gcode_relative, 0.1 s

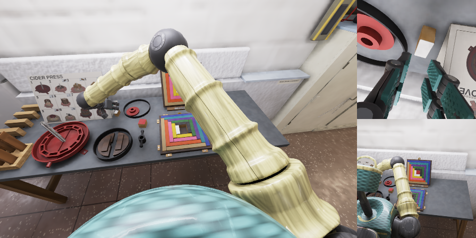R 813 328 791, 66 -13 -74, 19 98 0, 28. Base. Camera 129 -10 1346, 68 -9 -73, -13 -99 0

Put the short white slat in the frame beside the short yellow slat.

G91 G1 X0.5 Y-0.5 Z-8.5
